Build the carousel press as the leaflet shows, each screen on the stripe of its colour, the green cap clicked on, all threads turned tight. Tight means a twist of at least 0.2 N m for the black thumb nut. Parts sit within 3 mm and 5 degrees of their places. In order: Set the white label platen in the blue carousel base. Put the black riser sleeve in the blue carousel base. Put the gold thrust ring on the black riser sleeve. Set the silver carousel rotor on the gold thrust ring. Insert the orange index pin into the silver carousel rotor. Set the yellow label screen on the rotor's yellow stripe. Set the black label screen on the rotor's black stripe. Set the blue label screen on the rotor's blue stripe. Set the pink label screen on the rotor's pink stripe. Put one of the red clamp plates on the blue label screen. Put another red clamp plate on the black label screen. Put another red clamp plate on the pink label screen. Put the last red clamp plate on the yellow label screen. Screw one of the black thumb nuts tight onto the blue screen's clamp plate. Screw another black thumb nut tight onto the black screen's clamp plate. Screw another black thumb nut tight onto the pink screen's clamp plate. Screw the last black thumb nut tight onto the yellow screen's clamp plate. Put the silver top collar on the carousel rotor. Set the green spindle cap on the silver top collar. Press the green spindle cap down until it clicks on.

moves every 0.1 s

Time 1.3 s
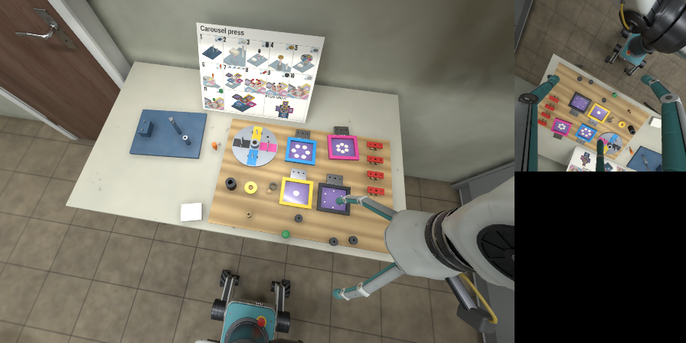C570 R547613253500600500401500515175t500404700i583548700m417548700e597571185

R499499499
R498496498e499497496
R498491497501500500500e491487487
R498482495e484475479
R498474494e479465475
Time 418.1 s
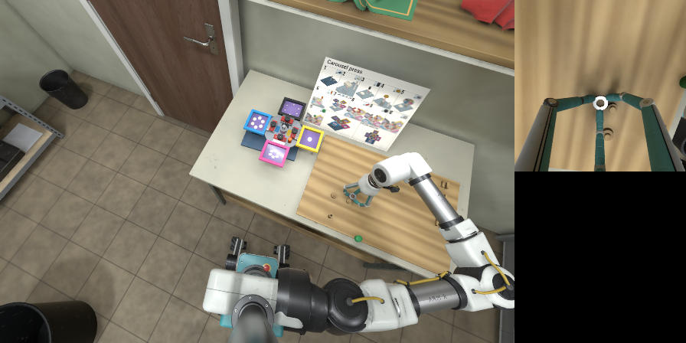C569 R598736311500600500429500429026t500482700i518509700m482509700e639660233

Rt500509497i490495496m510495496
Rt500509497i487493496m513493496
hold
Ri488494496
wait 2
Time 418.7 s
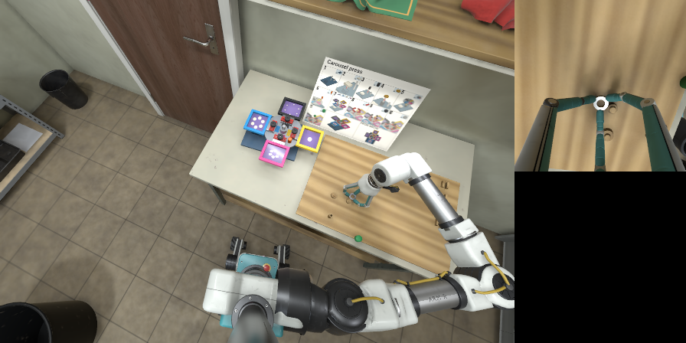C569 R598736311500600500429500429024t500484699i517509699m483510699e639660233

R499497499
R498493500
R495485502
R491476507
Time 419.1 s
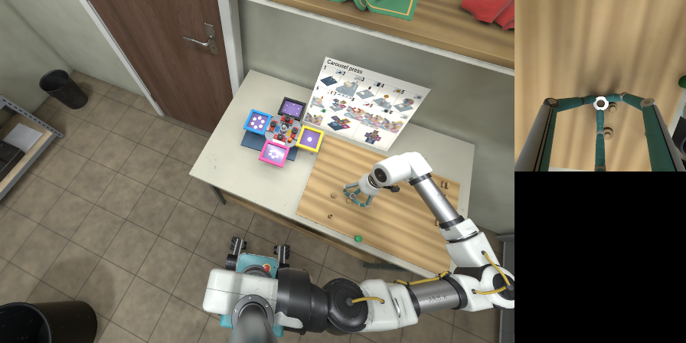C569 R598735311500600500429500429024t500484699i517510699m483510699e639660233

R479469519
R468466531500501500500
R455468544500504500500
R448473550500507500500e478502572
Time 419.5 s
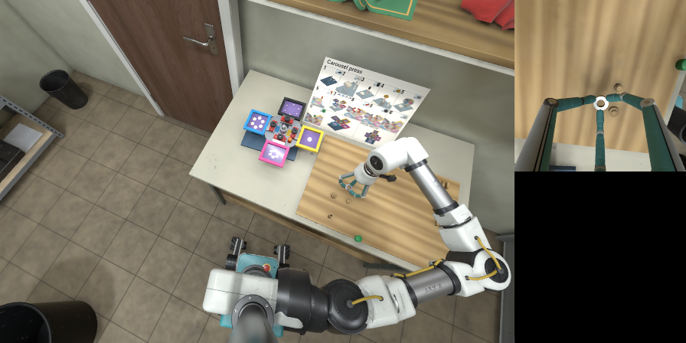C569 R589725320500600500429500430024t500484699i517510699m483510699e636661246

R444477554500510500500e473500574
R442479555500512500500
R442480555500513500500
R442481556501514499500
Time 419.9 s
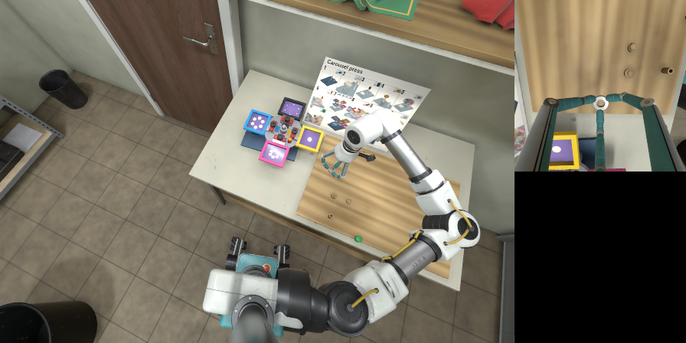C569 R573718335500600499422499438024t500484699i517510699m483510699e626660271

R442481556501514499500
R442481555501514500500
R442480555501514500500
R443480555501514500500
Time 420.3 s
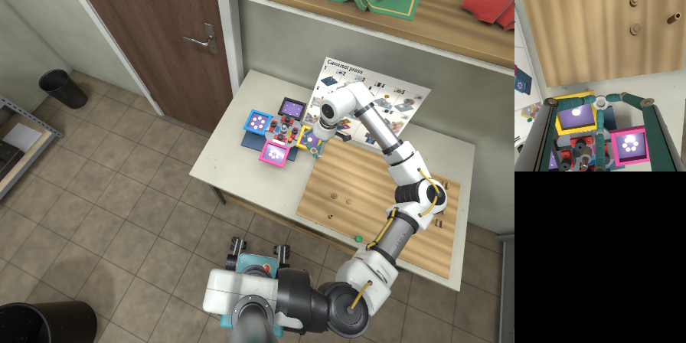C570 R552712356500600499412500453024t500484699i517510699m483510699e609658291

R443481555501512500500
R443483555501510500500
R446488552501507500500
R452495546
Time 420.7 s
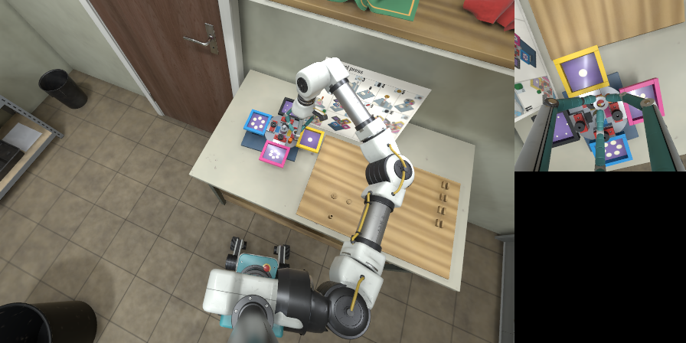C570 R534706374500600499407500465024t500484699i517510699m483510699e587653306

R465504532
R479509519
R491508508
hold
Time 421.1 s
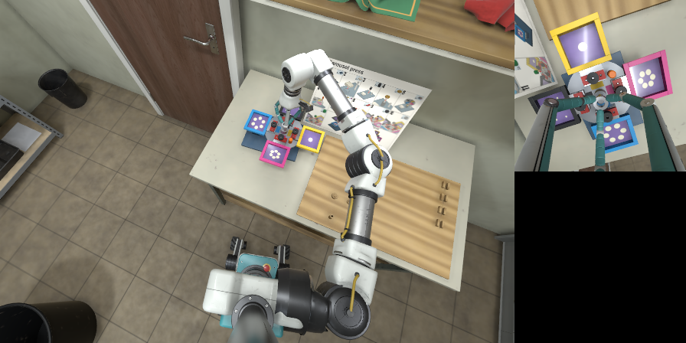C570 R526708382500600499406500466024t500484699i517510699m483510699e576652311

R499501500
hold
hold
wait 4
R499499498
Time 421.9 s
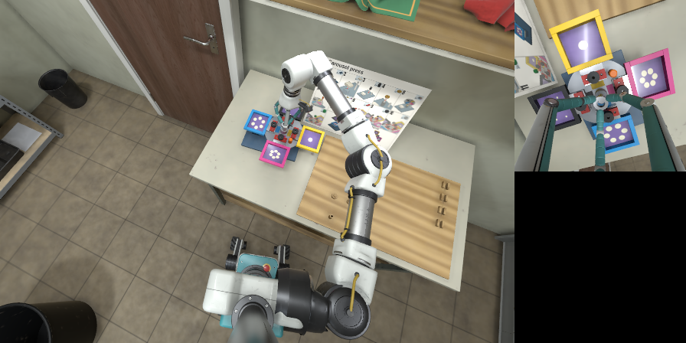C570 R525709383500600499406500466024t500484699i517510699m483510699e576653311

R499499497
R499500497
R499502497
R499504498
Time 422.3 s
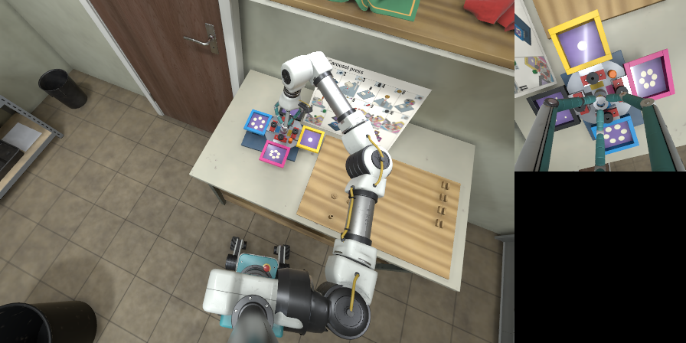C570 R525710383500600500406500466024t500484699i517510699m483510699e576653311

R499506499
R499506499
R499506499
R499506499
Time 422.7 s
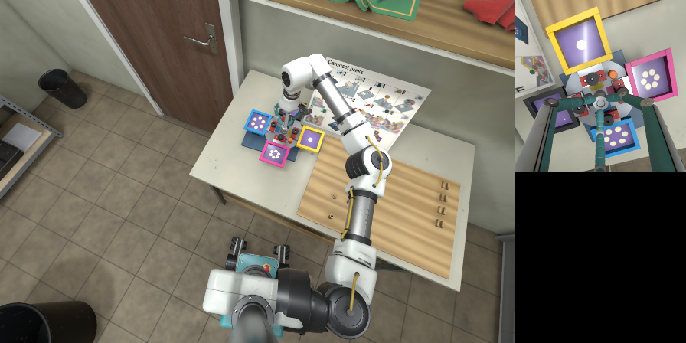C570 R525712383500600499406500466024t500484699i517510699m483510699e577654311

R499506499
R499507499
R499506499
R499505499
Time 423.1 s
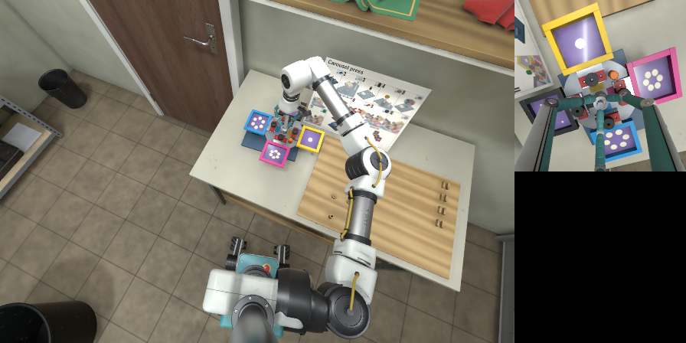C570 R525715383500600499406500466024t500484699i517510699m483510699e577655311

hold
hold
hold
R499499499t500504499i494497498m506496498
R499498499t500499500i500500501m500500501
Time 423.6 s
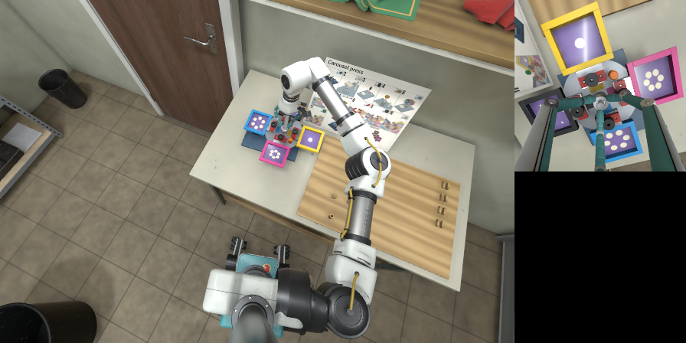C570 R525715383500600500406500466025t500484699i517510699m483510699e577656311

Ri501500500m499501500
R499498499t500498500i501501500m499501500
Rt500498500i502501499m498501499
Rt500497500i502501500m498501500
Rt500494500i503502500m497502500
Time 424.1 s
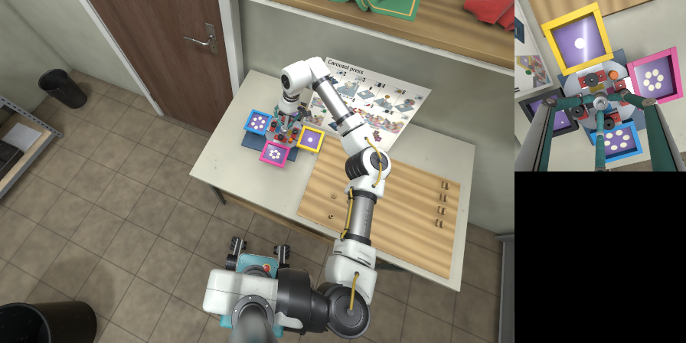C570 R525715383500600499406500466031t500480699i520511699m480511699e577656311

Rm498501500
R499495499t500496500i502501500m498501500
R499488498i501501500
R501475495
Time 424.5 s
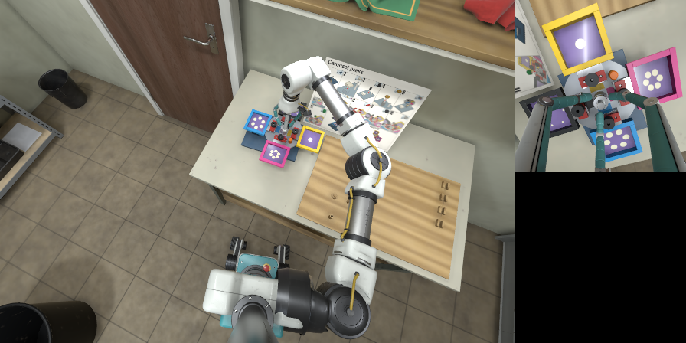C570 R526714383500600499406500466039t500474699i522513699m477513699e577655311

R505459488
R514455474e524479490
R525462456e545478478
R534479441e562480467
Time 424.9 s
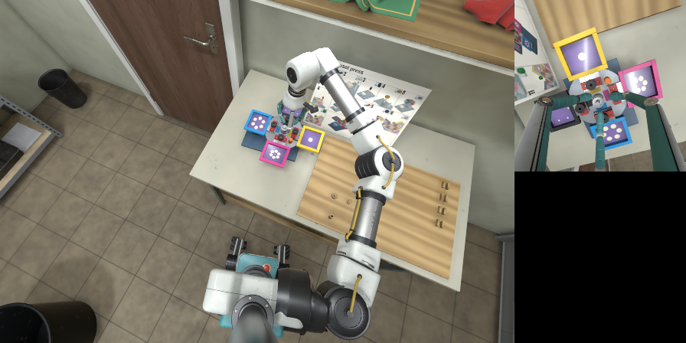C570 R529703378500600500406500466039t500474699i522513699m477513699e584649308

R540496432e568490459
R541509428
R542515427
R541517427
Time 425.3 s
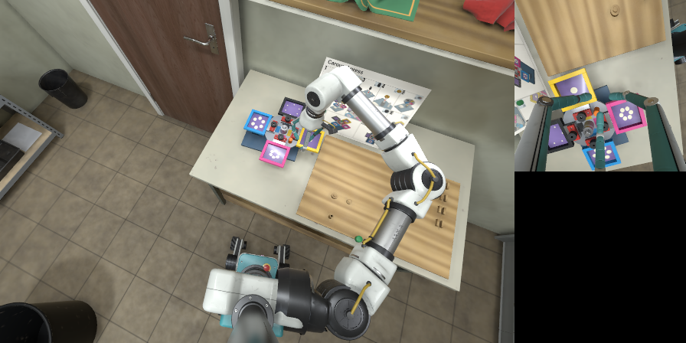C570 R541701357500600501406501466039t500474699i522513699m477513699e606647294

R541517427
R541517427
R541517427
R541516428
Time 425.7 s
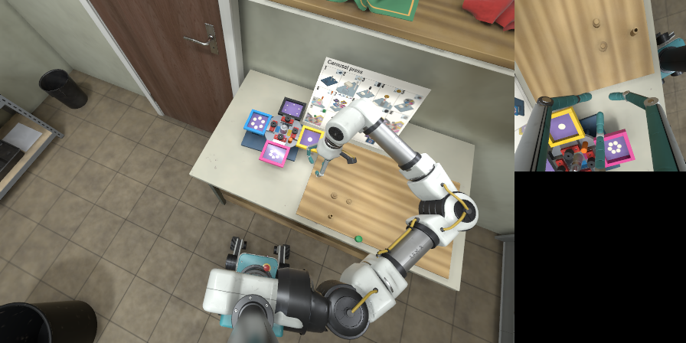C570 R557708331500600501406500466039t500474699i522513699m477513699e624652275

R541516428
R541515428
R541515428
R541515428
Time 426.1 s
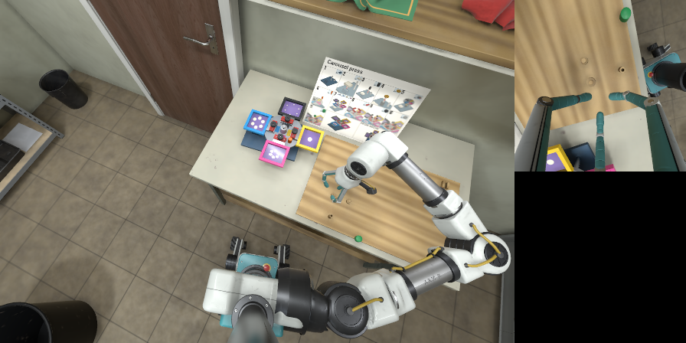C569 R571713308500600501406500466039t500474699i522513699m477513699e636654249

R541516428500500499500
R541516429
R540516429
R538518432
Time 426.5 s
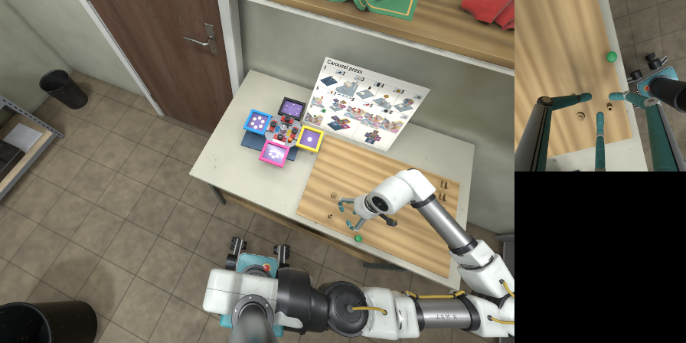C569 R583719288500600501406501466039t500474699i522513699m477513699e640653215

R535522438e479489399
R527524451
R517523469
R508518484
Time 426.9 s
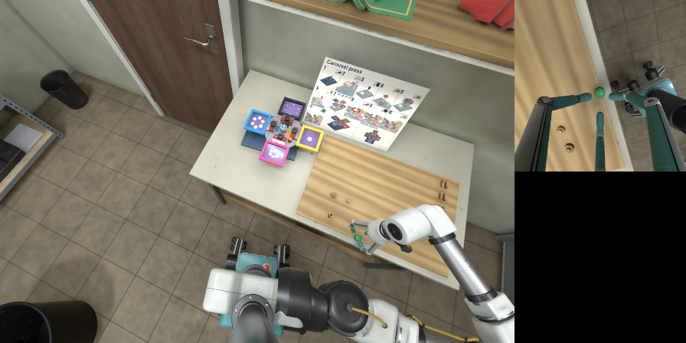C569 R596727269501600501406501466039t500474699i522513699m477513699e634650189

hold
hold
R499500499
hold
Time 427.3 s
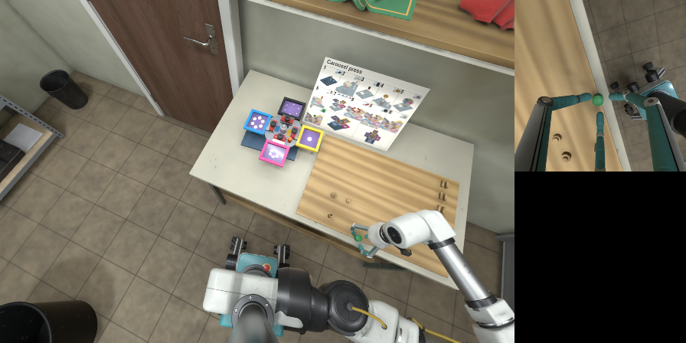C569 R597730267501600501406501466039t500474699i522513699m477513699e633650186

hold
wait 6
R500503502
R501508504499500501500
R501513504
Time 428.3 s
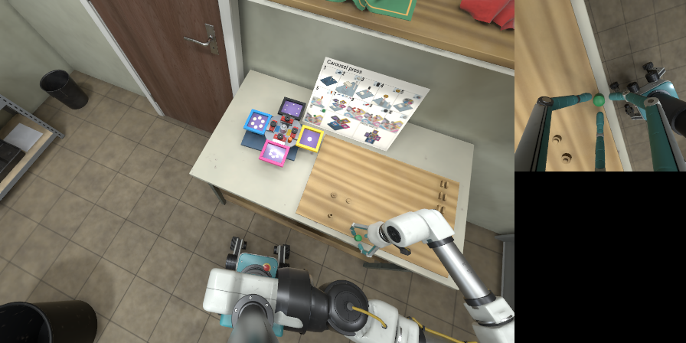C569 R597732268500600500406500466039t500474699i522513699m477513699e633650187

R500514502
R499510500
R499505499
hold
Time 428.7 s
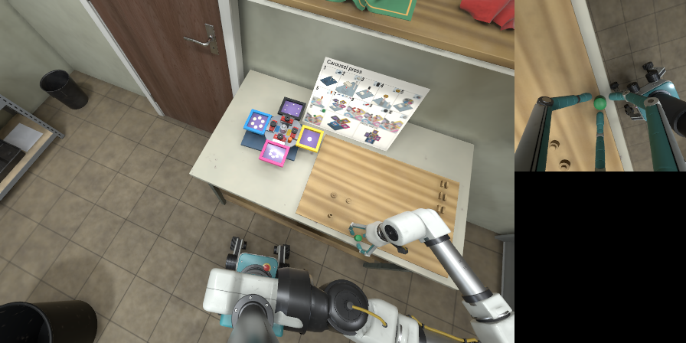C569 R597735268500600499406500466039t500474699i522513699m477513699e634650189

hold
hold
Rt500502500i498499500m502499500
Rt500508500i493496500m507496500
Rt500511500i490494500m510495500
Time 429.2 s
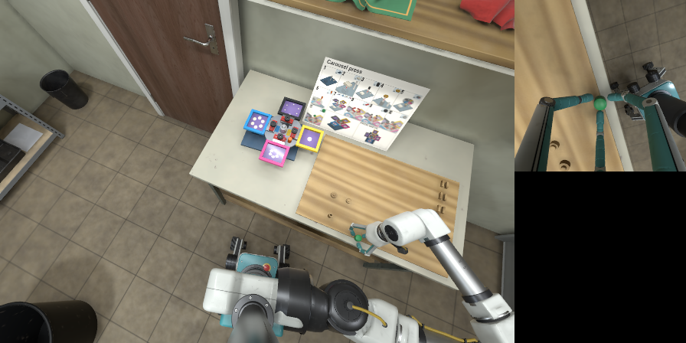C569 R597735268500600500406500466029t500480699i518511699m482510699e634650189

Rt500501500i499499500m501500500
Rt500504499i494496498m506496498
Rt500508497i490494496m510494496
Ri489494497m511494497
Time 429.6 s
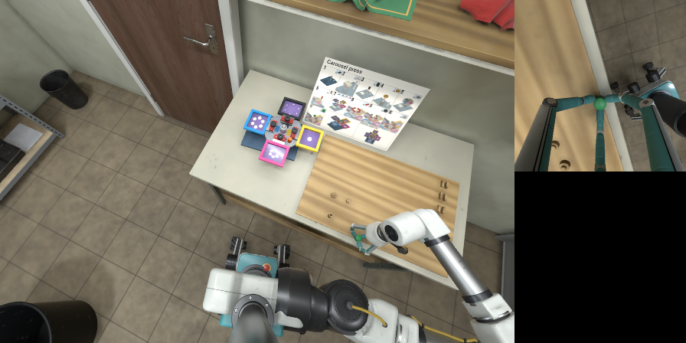C569 R597735268500600500406500466021t500483699i515508699m485509699e634650188

hold
hold
R498491501
R496483505
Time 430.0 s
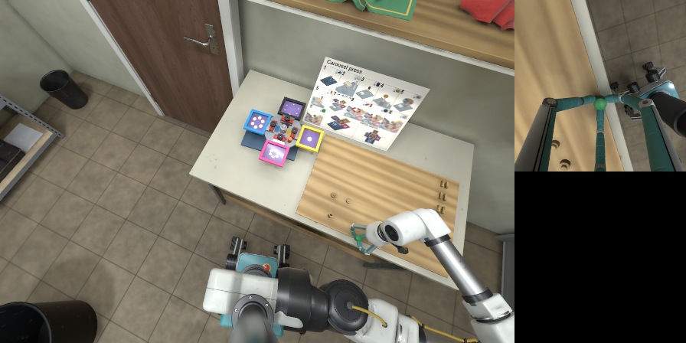C569 R597734268500600499406500466021t500483698i515508699m485509699e634650189

R488471517
R479465532
R468466550
R461472562
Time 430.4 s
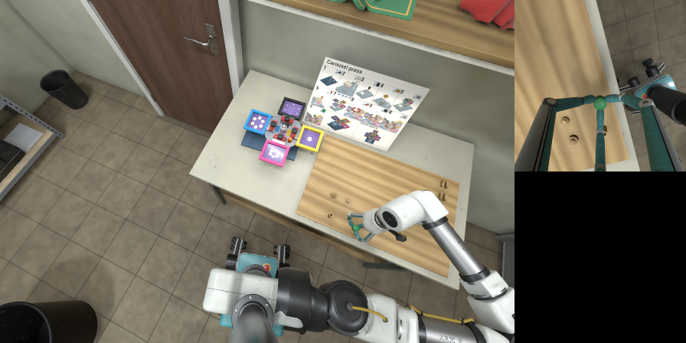C569 R590724280500600500406500466021t500483698i515508699m485509699e638652202

R456478570
R454481572
R453483572e490507602
R452484572
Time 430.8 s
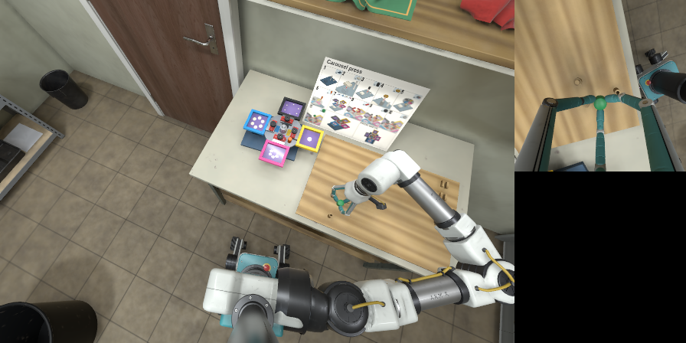C569 R576718302500600499406499466021t500483698i515508699m485509699e639656237

R453484572501501499500
R453484573
R453484572
R453484572
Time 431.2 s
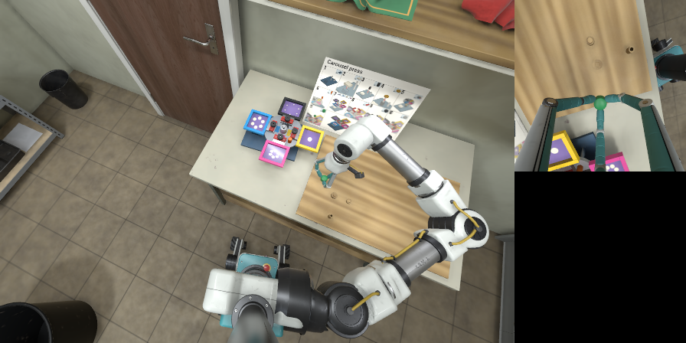C569 R561713326500600499406500467021t500483698i515508699m485509699e628656267

R454484572e455492567
R454484572e451490562
R454484573e447488557
R454483572
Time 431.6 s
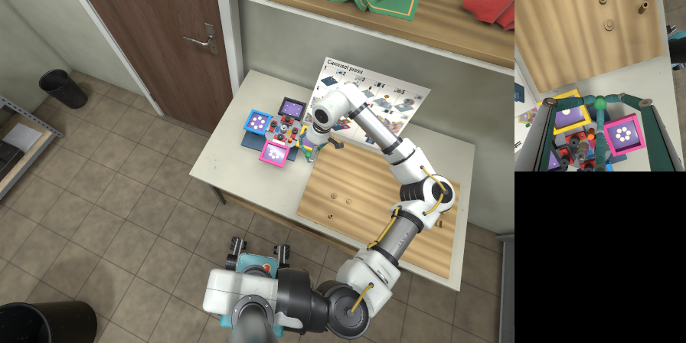C570 R548709347500600499406500467021t500483698i515508699m485509699e612652289

R454484572
R454486571
R457491568
R461497561
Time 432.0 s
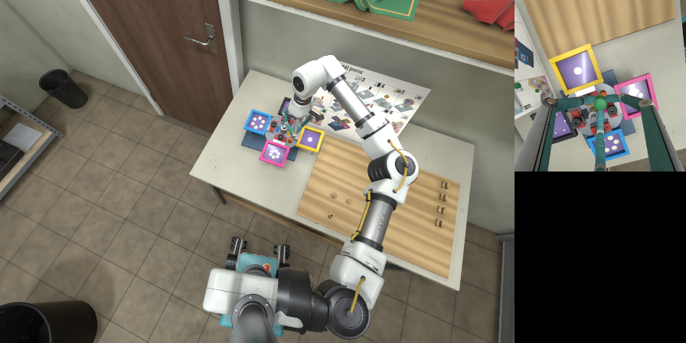C570 R531705374500600498406500467021t500483698i515508699m485509699e590648305

R471505544
R482511528
R493510513
hold
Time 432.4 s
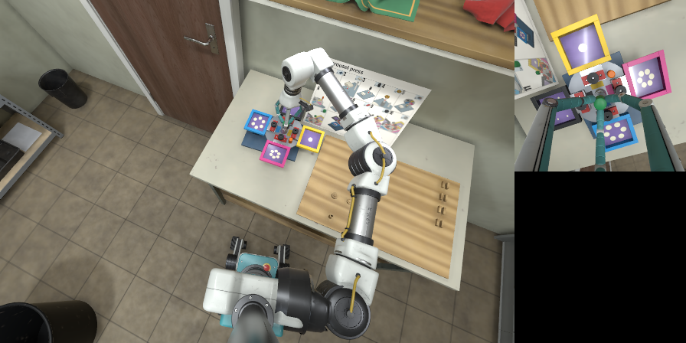C570 R526708383501600499406500467021t500483698i515508699m485509699e577648311

hold
hold
hold
Rt500506499i490496496m510494496
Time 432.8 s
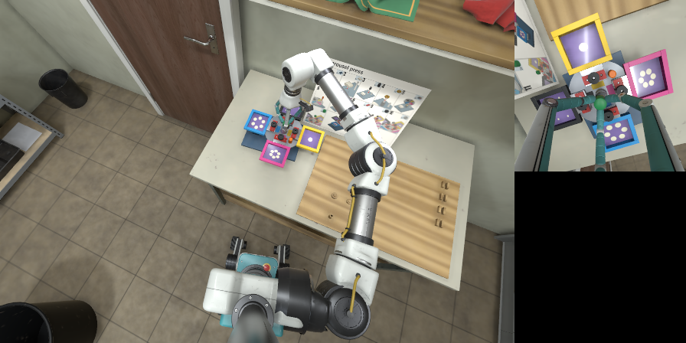C570 R526708383500600500406500467021t500483698i514508699m485509699e577648311

hold
hold
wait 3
R498499498
R496500498
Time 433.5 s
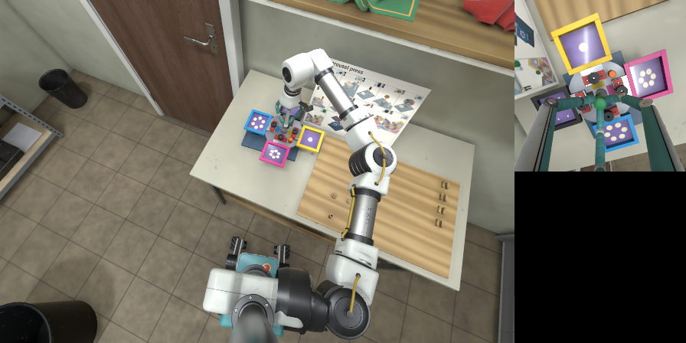C570 R526708383500600500406500467021t500483699i514508698m485508699e577648311

R496502497
R497504498
R498505498
R499505499
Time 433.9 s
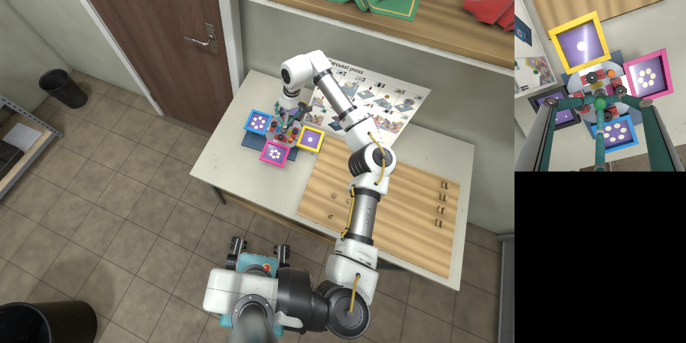C570 R525709383500600500406500467021t500483699i514508698m485508699e577649311

R499505499
R499506499
Ri491495497
R499502499
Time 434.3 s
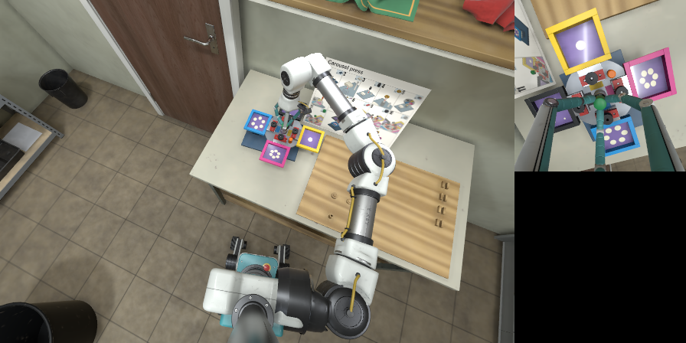C570 R525711383500600500406500467021t500483699i514508698m485508699e577650311

R499500499
hold
hold
hold
R499498499t500505499i493496498m508496498
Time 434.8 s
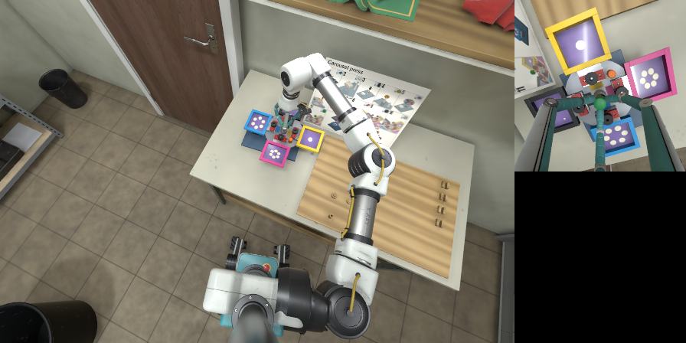C570 R525712383500600500406500467021t500483699i514508699m485508699e577650311

R499497499t500502499i498499499m503499499
Rt500499500i501500500m499500500
Rt500499500i501501500m499500500
Rt500498500i501501500m498501500
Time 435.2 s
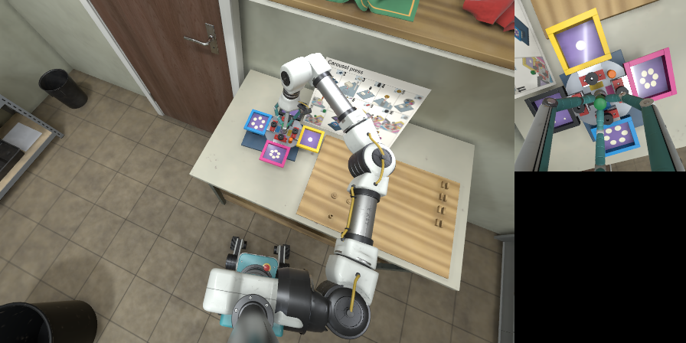C570 R525711383500600500406500467024t500482699i516509699m484509699e577650311

Rt500497500i502501500m498501500
Rt500494500i505503500m495503500
hold
Rt500496500i504502500
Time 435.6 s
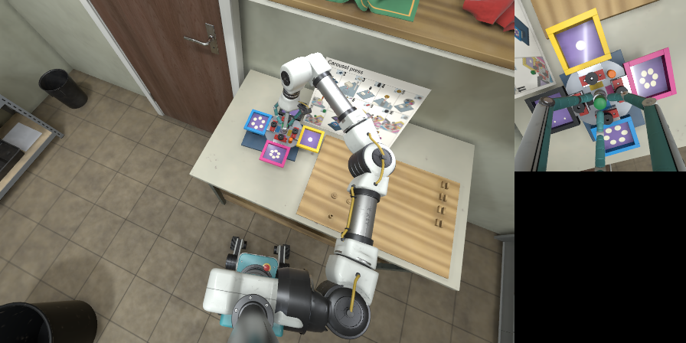C570 R525711383500600500406500467033t500477699i519511699m480511699e577650311

R499496499
R499491499m499501500
R499486498500500501500
R499485498
